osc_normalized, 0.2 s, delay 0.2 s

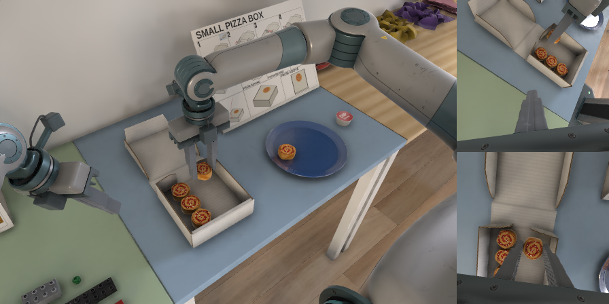R 571 78 802, 0 0 -100, 4 -100 0, 42. L 527 305 863, 2 -47 -88, -68 -65 33, 0. Base. Camera 71 332 1421, 59 -39 -71, -54 -84 1

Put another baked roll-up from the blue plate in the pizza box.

[-0.002, 0.004, -0.047, 0.000, 0.000, 0.000, 0.36, 0.000, 0.000, 0.000, 0.000, 0.000, 0.000, 0.99, 0.000, 0.000, 0.000]
